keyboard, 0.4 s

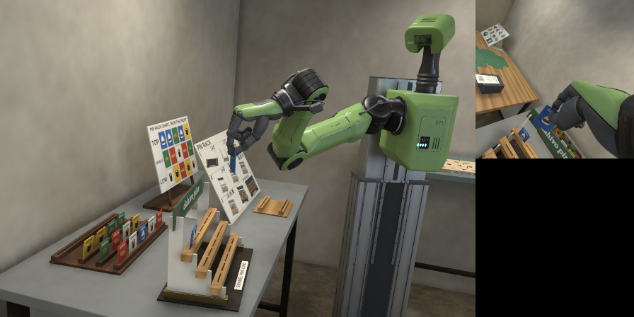R 10 199 911, -35 94 -5, -90 -35 -25, 0, tips 21 48 121, 21 60 126, 5 34 76, -9 33 67. Base. Camera 552, 2 23 97, 100 -7 0

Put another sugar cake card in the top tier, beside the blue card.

> a29 f64 w13 k1 e10
